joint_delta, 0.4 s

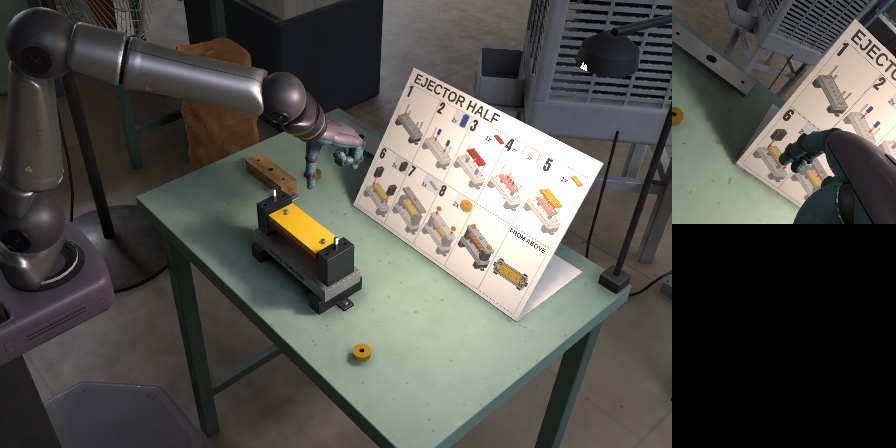R joints 45 19 10 89 27 44 -52, 532 -252 149, 2 1 -100, 100 0 2, 82, tips 15 -2 124, 24 95 125, 7 95 125, -10 40 64, -21 39 59. Torso joints 555. Base. Camera -164 -1069 918, 50 58 -64, 76 -65 0

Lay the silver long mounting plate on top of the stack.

R344525487463401449690500t500499500i500501500m500500500r500500502l500500499 B500500500
